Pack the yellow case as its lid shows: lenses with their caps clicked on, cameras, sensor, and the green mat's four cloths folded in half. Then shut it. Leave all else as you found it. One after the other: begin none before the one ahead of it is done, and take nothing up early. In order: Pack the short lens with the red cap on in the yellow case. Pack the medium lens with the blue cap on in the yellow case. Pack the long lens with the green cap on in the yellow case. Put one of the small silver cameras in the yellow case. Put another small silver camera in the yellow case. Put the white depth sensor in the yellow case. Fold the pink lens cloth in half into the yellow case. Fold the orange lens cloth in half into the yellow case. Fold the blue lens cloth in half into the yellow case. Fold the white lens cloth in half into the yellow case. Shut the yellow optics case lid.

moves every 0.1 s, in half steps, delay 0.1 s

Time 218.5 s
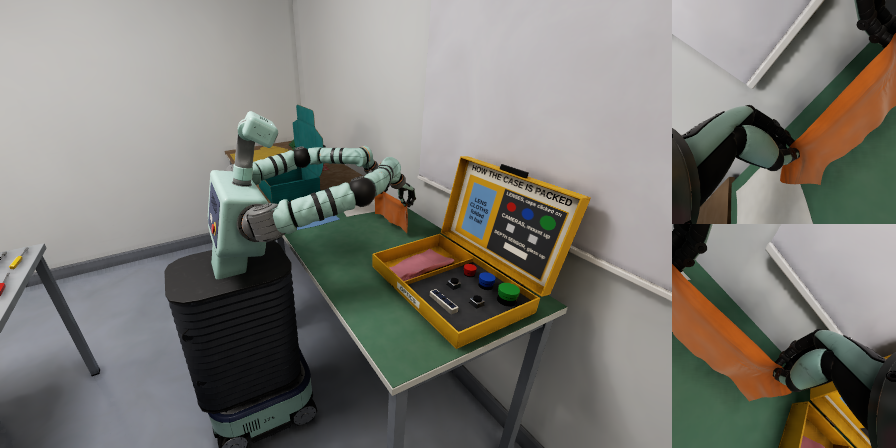C527 R567652590500600500589500545000t513539601i518551604m503550604e515602511 L547652629500600500410500456000t515469604i518454605m504462605e455612645

L496498501
hold
hold
hold
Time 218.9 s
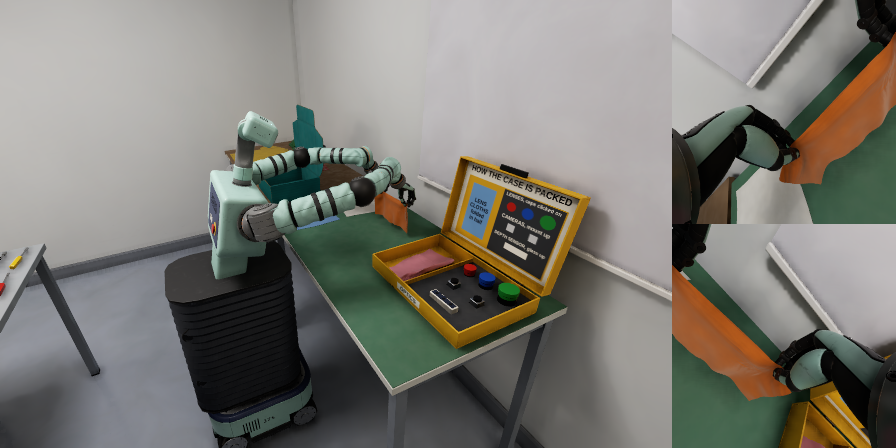C527 R567652590500600500589500545000t513539601i518551604m503550604e515602511 L547652630500600500410500456000t515468604i518454605m504462605e455612645

R499496498
hold
hold
Rm500499500
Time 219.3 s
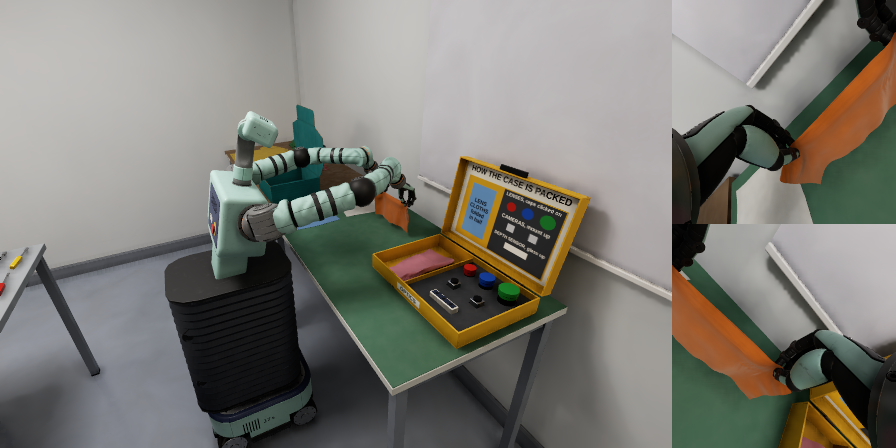C527 R567652590500600500589500545000t513539601i518551604m503550604e515602511 L547652630500600500410500456000t515468604i518454605m504462605e455612645

hold
Rt501504499
hold
Ri499496500
